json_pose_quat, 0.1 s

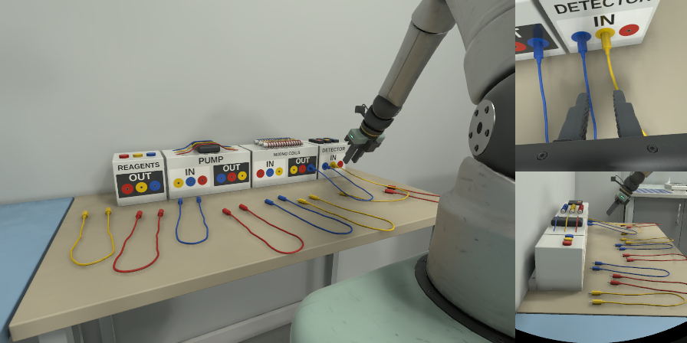R 630 -364 877, 57 -4 -82, -7 -100 0, 26. Camera -57 323 1072, 87 -42 -25, -44 -90 1
{"arm": {"position": [0.630, -0.364, 0.877], "rotation": [0.011, 0.953, -0.034, 0.301], "gripper": 0.026}}

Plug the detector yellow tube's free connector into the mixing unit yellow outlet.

{"arm": {"position": [0.585, -0.349, 0.876], "rotation": [0.012, 0.956, -0.043, 0.289]}}
